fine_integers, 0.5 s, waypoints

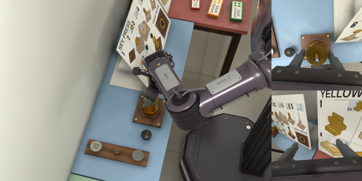R 462 -483 208, 54 54 -65, 52 -82 -25, 110. L 443 134 121, 16 -3 -99, -18 -98 0, 67. Camera 329 955 1500, 11 -52 -85, -97 -22 1
46192,-48282,20784,-24434,-5576,-9834,11000,44290,13411,12142,31024,-2766,2550,6735

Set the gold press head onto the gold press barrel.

46231,-48315,20739,-24441,-5562,-9822,11000,44274,13416,12211,30715,6503,11,6735
